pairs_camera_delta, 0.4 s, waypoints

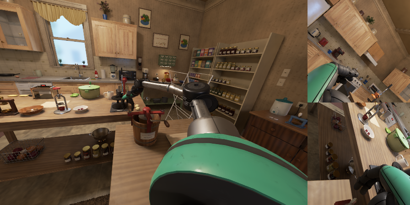R -179 41 728, -1 86 50, -91 -21 35, 46, tips 15 16 125, 24 77 125, 6 77 126, -10 40 66, -21 39 59. L -566 119 -26, -44 -43 79, 83 13 54, 96, tips 15 12 123, 21 -106 124, 4 -106 125, -13 -107 122, -28 -104 102. Base. Head -60 18. Camera 1386, 7 -93 -35

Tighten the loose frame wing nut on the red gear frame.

R: position x=+2 y=+12 z=+5 rotation rx=+14.4 ry=-37.6 rz=-15.1 grip=-1 thumb thumb_x=+0 thumb_y=+1 thumb_z=+0 index index_x=+0 index_y=+0 index_z=+0 middle middle_x=+0 middle_y=+0 middle_z=+0 ring ring_x=+0 ring_y=+0 ring_z=+1 little little_x=+0 little_y=+0 little_z=+0 | L: position x=+0 y=+0 z=+0 | base forward=+0 left=+0 turn_left=+0.0 | head pan=+0.1 tilt=+0.0
